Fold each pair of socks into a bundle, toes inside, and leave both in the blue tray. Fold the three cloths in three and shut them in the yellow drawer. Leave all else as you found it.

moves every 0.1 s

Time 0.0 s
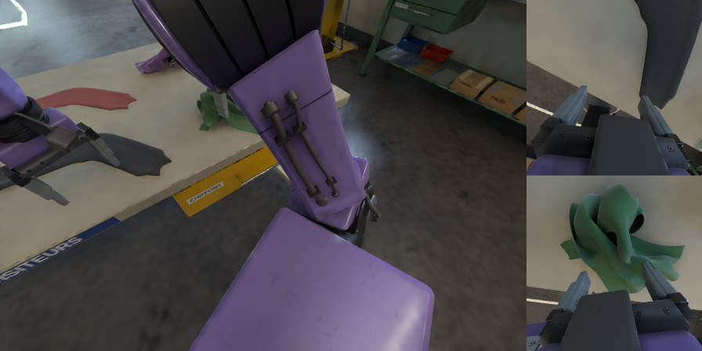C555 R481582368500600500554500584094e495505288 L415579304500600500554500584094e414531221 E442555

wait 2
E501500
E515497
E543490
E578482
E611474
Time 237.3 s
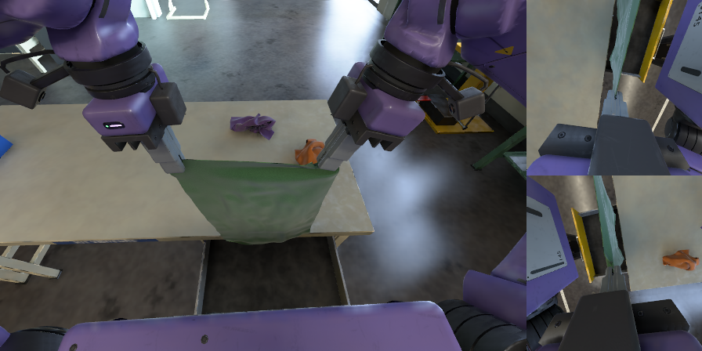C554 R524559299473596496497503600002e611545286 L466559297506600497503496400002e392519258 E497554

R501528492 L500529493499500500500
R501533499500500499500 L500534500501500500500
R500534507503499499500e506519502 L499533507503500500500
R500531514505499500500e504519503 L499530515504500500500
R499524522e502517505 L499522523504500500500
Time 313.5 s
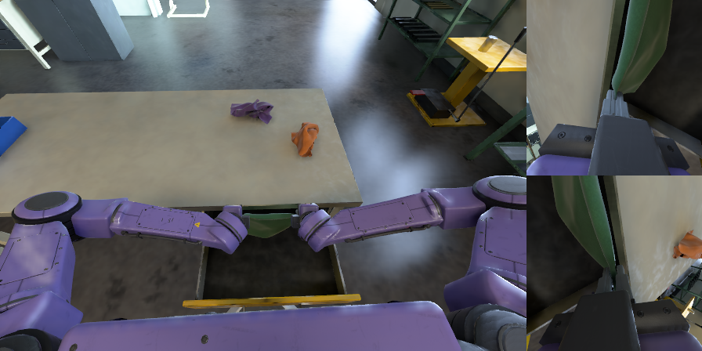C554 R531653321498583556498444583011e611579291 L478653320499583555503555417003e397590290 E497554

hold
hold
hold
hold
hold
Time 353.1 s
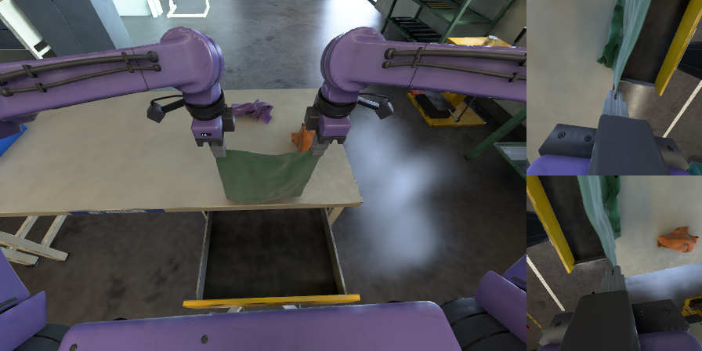C554 R532588332500600508498492600002e601526281 L474588330500600508503508400002e401533284 E497554

R502477472490500499500 L501477471491500500500
R501495473 L501495473494500500500
R501511479e507505498 L501511479
R501524488498500500500 L500524488
R501529495 L500528495
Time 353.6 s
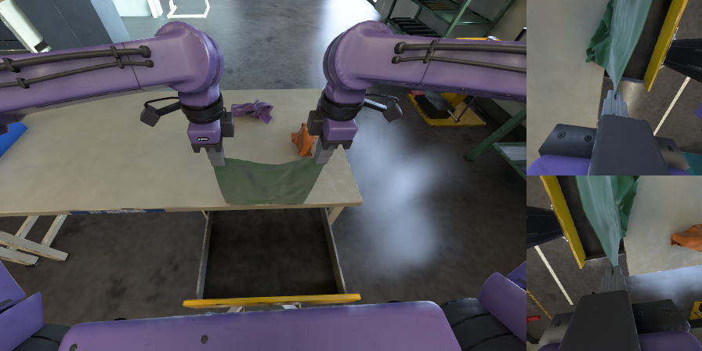C554 R533587324500600499497501600002e602525279 L474587322500600499503499400002e401531283 E497554

R501523499 L500522499
hold
L500505499
hold
hold
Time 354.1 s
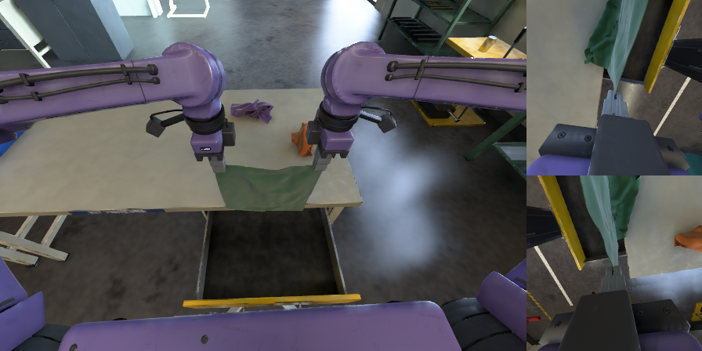C554 R533591323500600499497501600002e603527280 L474591321500600499503499400002e400533283 E497554

hold
hold
hold
hold
hold
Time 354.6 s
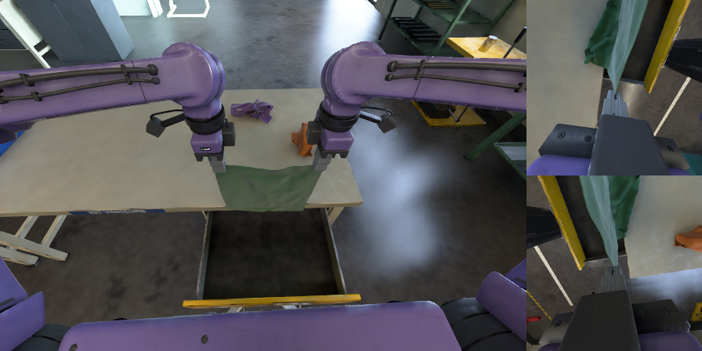C554 R533592323500600499498501600002e603527280 L474591321500600499503499400002e400533283 E497554

hold
hold
hold
hold
hold
hold
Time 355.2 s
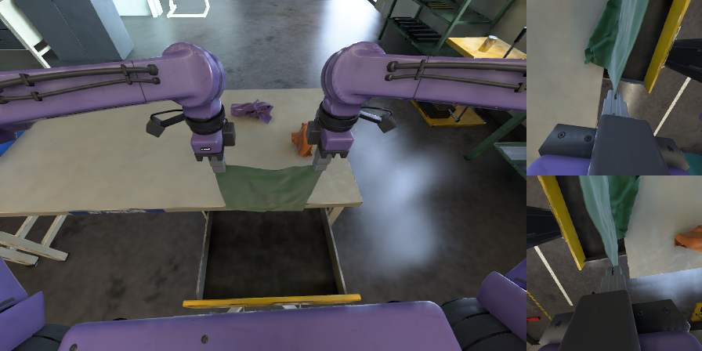C554 R533592323500600499497501600002e603527279 L474591321500600499503499400002e400533283 E497554

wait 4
R500494499 L500494499
R500487497 L500488497
R500477495 L500478495
R500470493 L499470493e500489492
R500465492 L500465492e501487490
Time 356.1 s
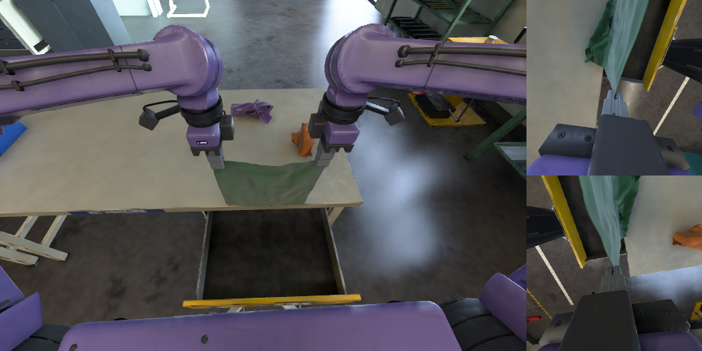C554 R533585322500600499498501600002e603525277 L474585320500600499503499400002e400531281 E497554

R501462491501500500500 L499462492e502486490
R501460491 L500459493e504484488
R501457491 L500457492e505482487
R500457492 L501457492e506482487
R500459492 L500461492
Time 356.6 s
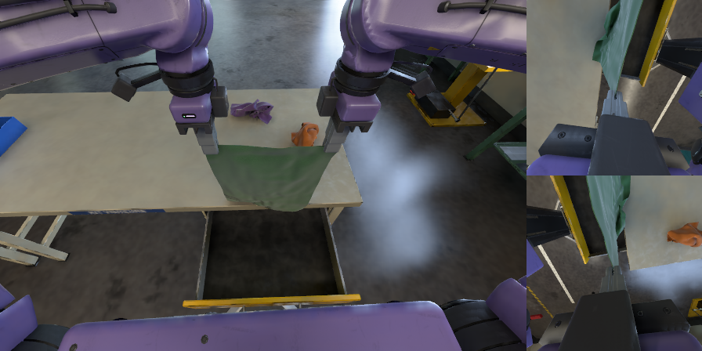C554 R533569319500600500498500600002e602520272 L474569317500600499503499400002e401525277 E497554

L500475494500500500500
R500490497 L500493497
R500513499 L500515499
R500530501 L500531502
R500539503e507514512 L500539503
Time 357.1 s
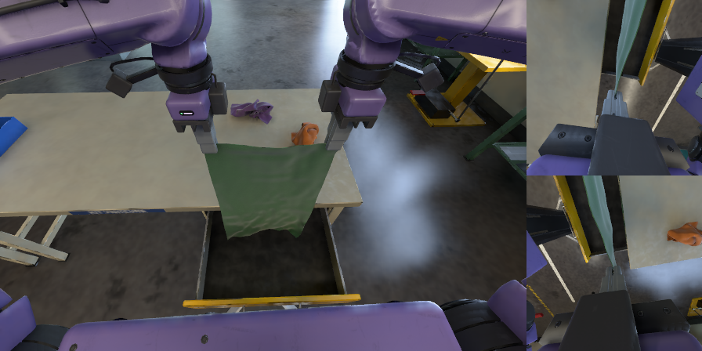C554 R533570318500600500498500600002e602518270 L474570316500600499503499400002e401523276 E497554

R500541504 L500541504
R500540505 L500540505e494519513
R500539506 L500538506
R500538508 L500538508
R499538509 L500537510
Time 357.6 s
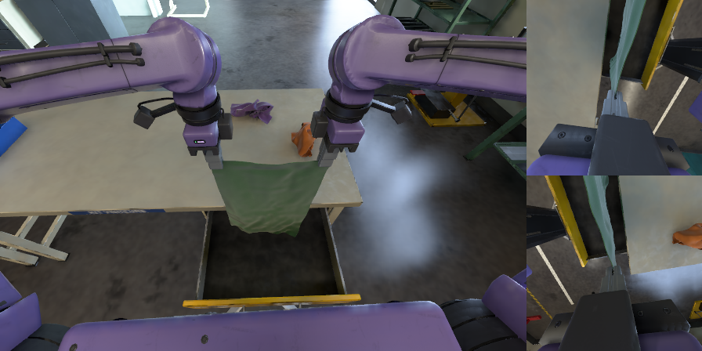C554 R533585320500600500498500600002e604524275 L474585319500600499503499400002e399530280 E497554

R500536510 L499535510
R500533510 L499532510
R500527509e500511513 L499526509e499515510
R500520507 L500520507
R500512505 L500513505
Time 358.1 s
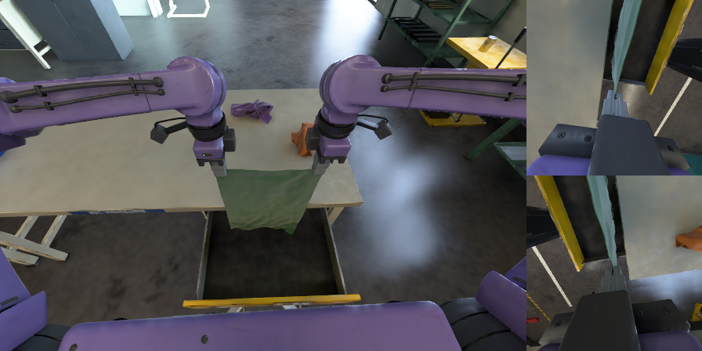C554 R533596324500600500498500600002e604528280 L474596322500600499503499400002e399535284 E497554

hold
R500502501
hold
hold
hold
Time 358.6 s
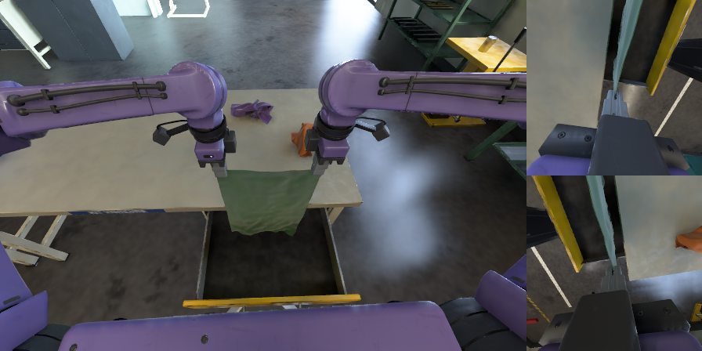C554 R533597324500600500498500600002e604529281 L474597323500600500503500400002e399536285 E497554

hold
hold
hold
hold
hold
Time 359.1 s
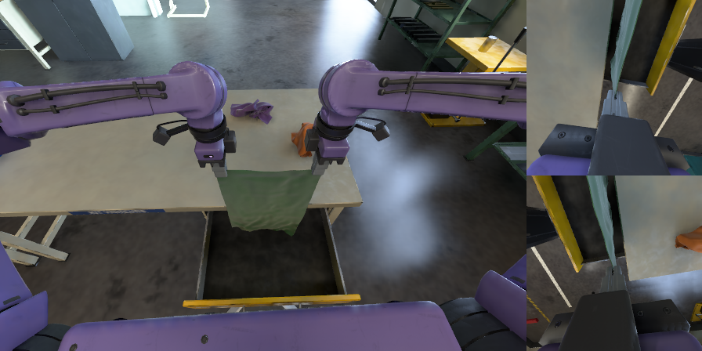C554 R533597324500600500498500600002e604529281 L474597323500600500503500400002e399536285 E497554

hold
hold
hold
hold
hold
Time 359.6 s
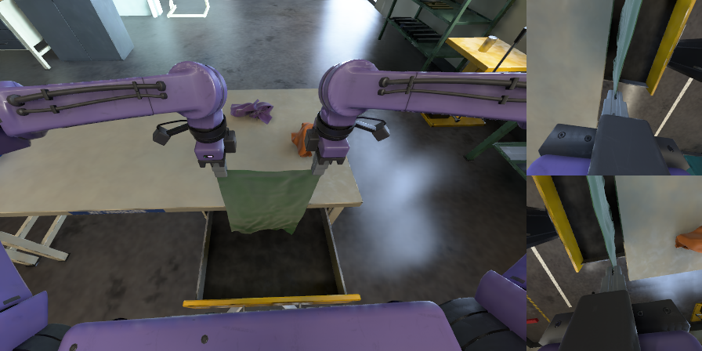C554 R533597324500600500498500600002e604529281 L474597323500600500503500400002e399536285 E497554

hold
hold
hold
hold
hold
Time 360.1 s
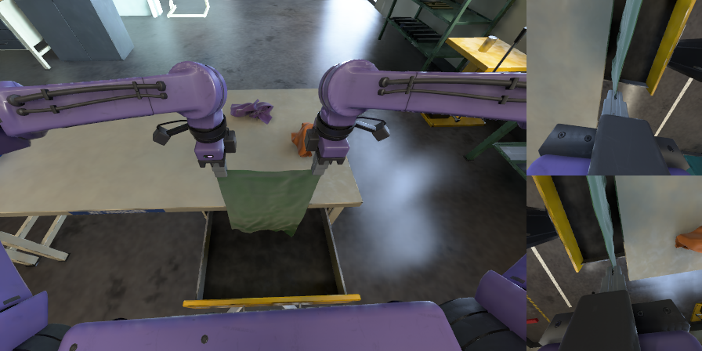C554 R533597324500600500498500600002e604529281 L474597323500600500503500400002e399536285 E497554

hold
hold
hold
hold
hold
